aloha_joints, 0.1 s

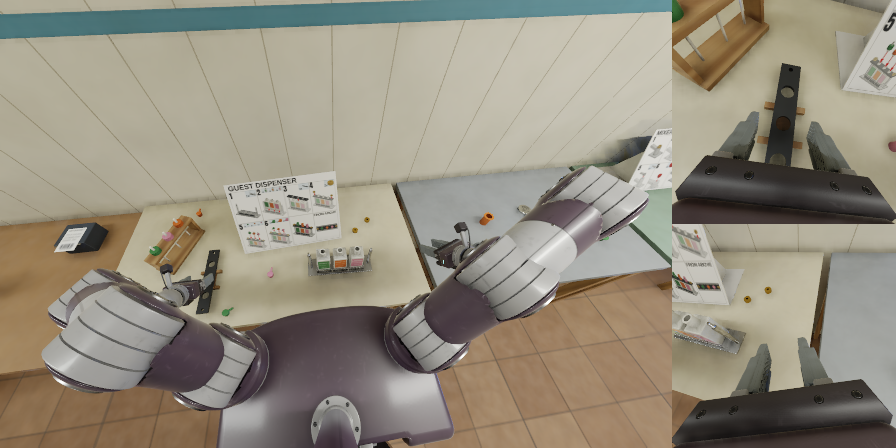R joints 63 31 28 120 96 46 2, 339 -379 1026, 68 24 -69, 34 -94 0, 38. L joints 57 19 88 56 102 36 25, 374 444 917, 67 -1 -74, -1 -100 0, 67. Torso joints 840. Base. Camera 12 -9 1705, 56 -8 -82, -14 -99 0
[1.002, 0.333, 1.539, 0.977, 1.784, 0.623, 0.438, 0.71, 1.092, 0.545, 0.485, 2.089, 1.680, 0.803, 0.032, 0.41, 0.840, 0.000, 0.000, 0.000]

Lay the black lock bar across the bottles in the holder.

[1.002, 0.328, 1.542, 0.980, 1.789, 0.621, 0.437, 0.71, 1.092, 0.545, 0.486, 2.090, 1.681, 0.803, 0.031, 0.41, 0.840, 0.000, 0.000, 0.000]
